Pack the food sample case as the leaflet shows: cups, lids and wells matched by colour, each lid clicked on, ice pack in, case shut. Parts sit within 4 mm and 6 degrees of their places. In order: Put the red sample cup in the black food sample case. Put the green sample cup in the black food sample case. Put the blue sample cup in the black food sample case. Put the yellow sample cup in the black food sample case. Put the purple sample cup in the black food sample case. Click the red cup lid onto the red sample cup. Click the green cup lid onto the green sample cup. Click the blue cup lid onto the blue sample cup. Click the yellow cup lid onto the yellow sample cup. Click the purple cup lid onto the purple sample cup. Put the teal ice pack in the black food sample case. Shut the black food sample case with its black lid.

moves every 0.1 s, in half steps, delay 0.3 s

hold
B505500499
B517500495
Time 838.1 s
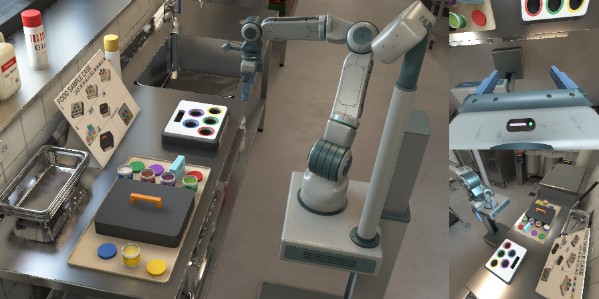C536 R531736665500600500521500598110e613669636

B530500492
B535500490
B526500492
hold
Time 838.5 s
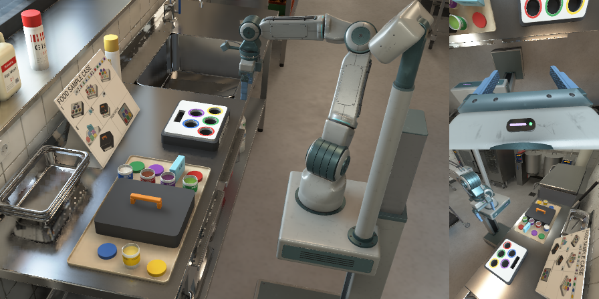C536 R527735667500600500522500598110e608669637

hold
hold
hold
hold
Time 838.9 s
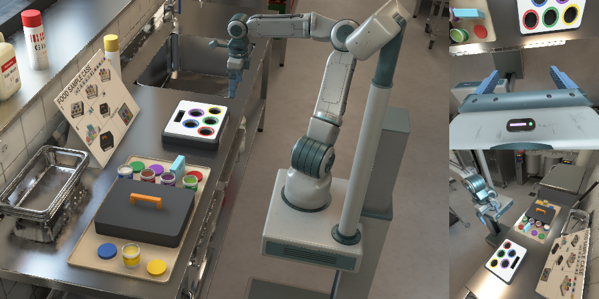C536 R521735670500600500524500597110e602669639

hold
R485508487500494500460
R463518472500486500460
R434532451500476500460
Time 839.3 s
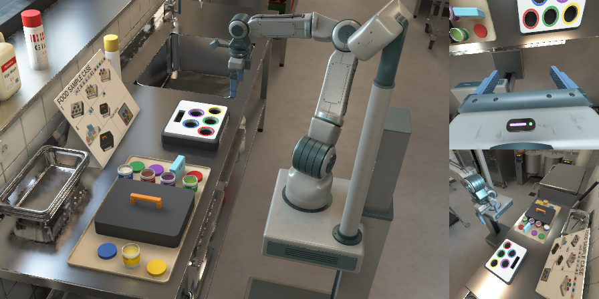C536 R521736670500600500524500597110e603669639

R416540436500468500481
R405546427500464500500
R402548427502462501500e414520538
R404548428500462503500
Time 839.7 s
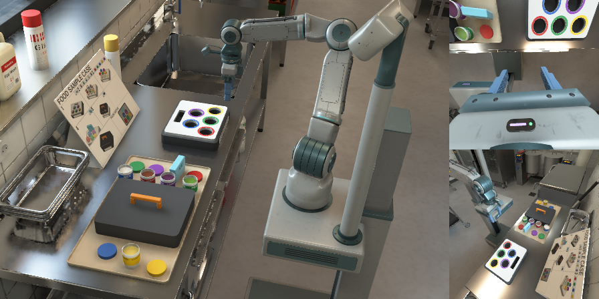C536 R510741662501600499509500600062e594670642

R404548428499462502500
R402546427499464502500
R402546424500464503500
R403546426502462501500
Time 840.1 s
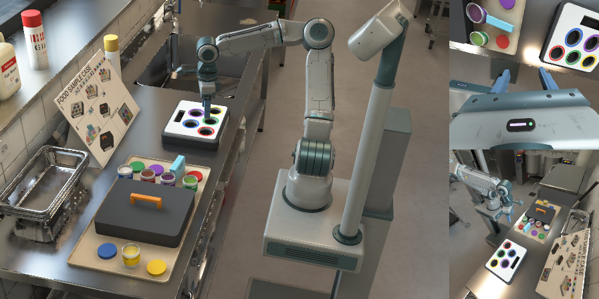C536 R492750649500600500486500599061e581673648

R402546427502462501500
R400548426499462502500
R404548428499464502500
R413544433500466503500
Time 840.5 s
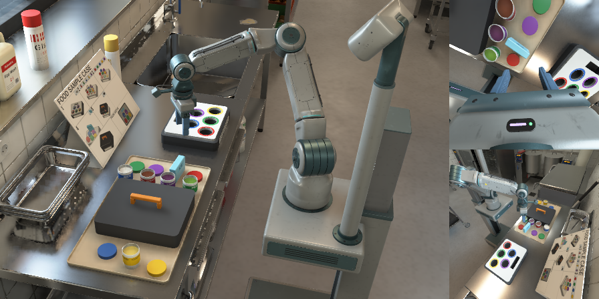C536 R470761633501600500458500591061e553682653

R423540442500470503500
R445534460500480503500
R468528479500488500500
R486514491
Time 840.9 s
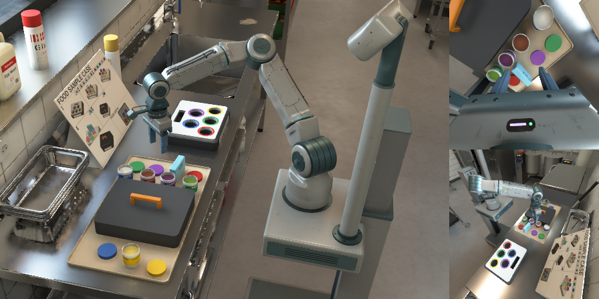C536 R452770619500600500437500578061e532692650

hold
hold
hold
hold
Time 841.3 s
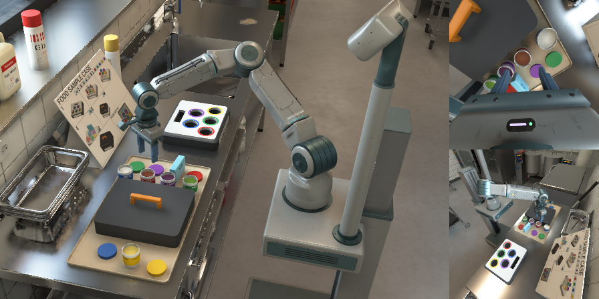C536 R447774616500600500433500574061e527696649

hold
R498522496
R496550489
R496580489
R498592493
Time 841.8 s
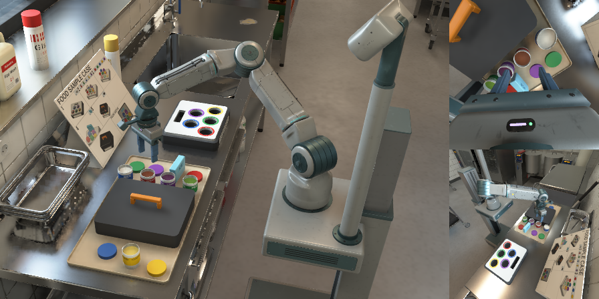C536 R447774617500600500433500574061e527696649

R501580498
R500554500
R498524499
R500510500
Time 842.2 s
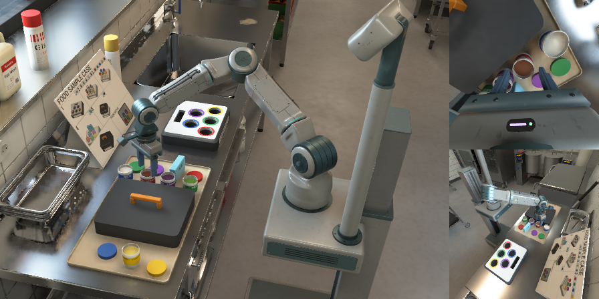C536 R447791615501600500433501574061e522703650

hold
hold
hold
R500498500500500500482
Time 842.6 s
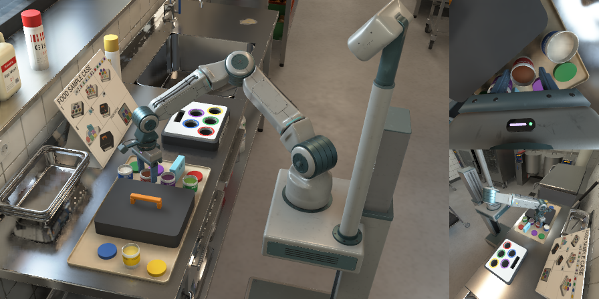C536 R447795615500600500433500574061e521705651

hold
hold
hold
R500488500
R500464500500500500494
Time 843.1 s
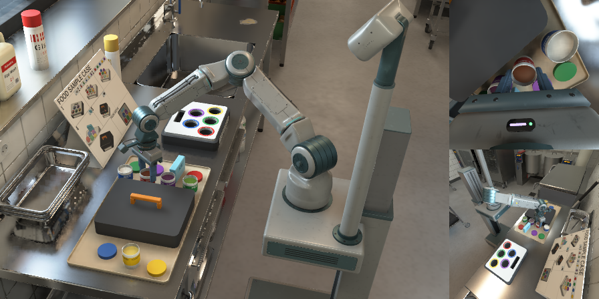C536 R447794615500600500433500574049e521705651

R508438509
R520418527
R535420552500498500500
R550442575500496500500
R560470588500496500500
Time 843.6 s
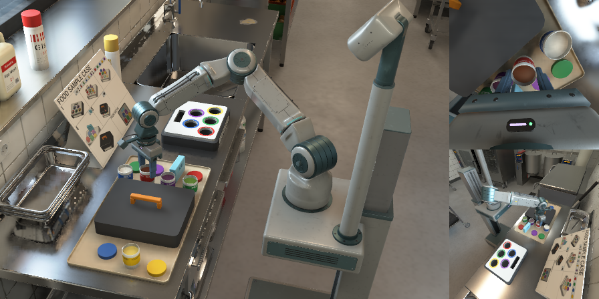C536 R447788615500600500433500574049e523702650

R562488595
R562496595500498500500
R562498595501496498500
R562498595
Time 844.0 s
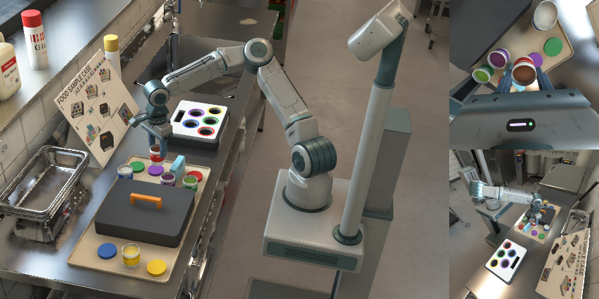C536 R458776631500600500432500573049e541694658

R560500594500496500500
R562500595500496500500
R563500596
R563500596501498498500
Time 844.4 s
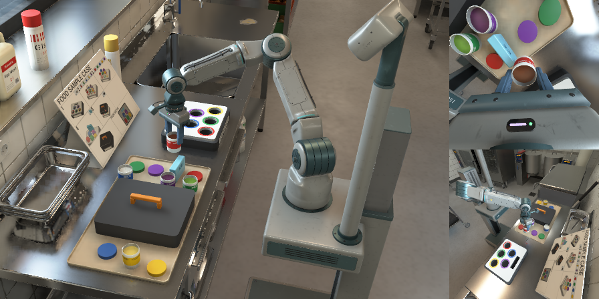C536 R470776650500600500430500572049e556694664

R562500595501498498500
R561502592500496500500
R558508590
R548516573502498501500
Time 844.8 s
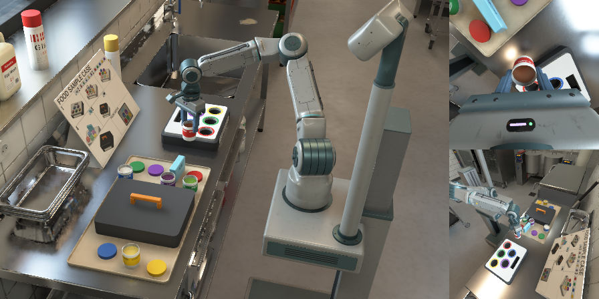C536 R484776668500600500428500570049e570695668

R530524545
R515522520501498498500
R503512505
hold
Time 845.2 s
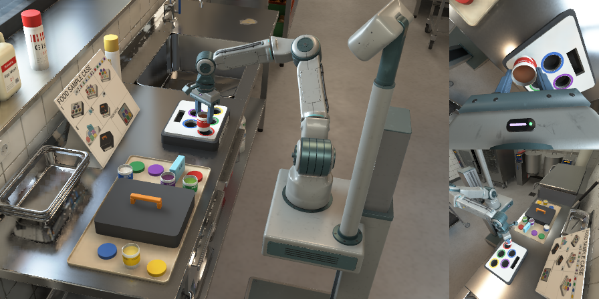C536 R495778685499600500427500568049e580699670

hold
hold
hold
R498512499
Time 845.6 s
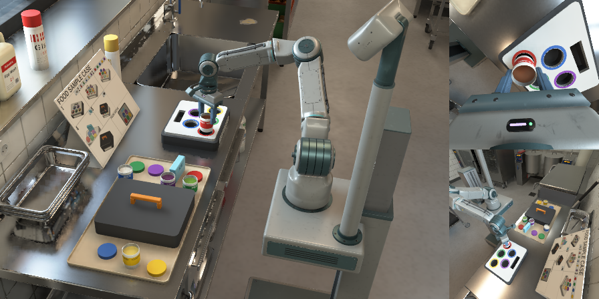C536 R496780686500600500427500568049e580699671

R497526500
R497542500
R498546499
R501540498
R501530498
